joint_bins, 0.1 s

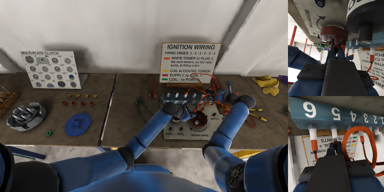R joints 42 22 93 53 -88 121, 599 -441 121, 74 40 -53, -48 88 -1, 13. L joints -48 21 95 24 -68 152, 436 -301 102, 19 -78 -60, 97 24 0, 13. Torso joints 618. Base. Head 0 52. Camera 103 1 711, 62 0 -79, 0 -100 0

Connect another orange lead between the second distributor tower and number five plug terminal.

128 128 128 128 128 128 1 128 128 127 128 130 127 0 128 128 128 128 128 128
